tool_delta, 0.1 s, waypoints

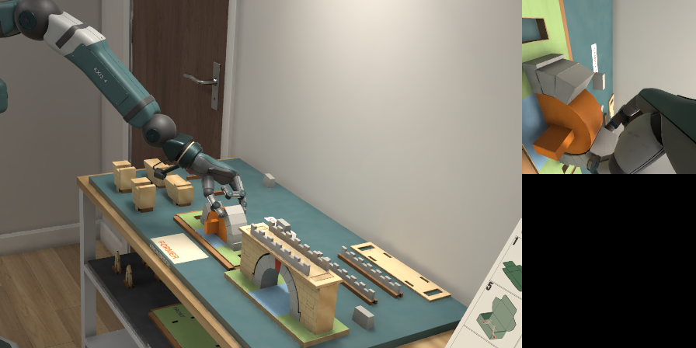R -17 631 1470, 39 66 -64, 86 0 51, 23, tips 15 19 124, 15 70 126, 7 43 69. Base. Camera 732, 2 35 94, 100 -7 0

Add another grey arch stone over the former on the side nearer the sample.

R500500500500502500485t501504499i499496500m500500500 B499500500
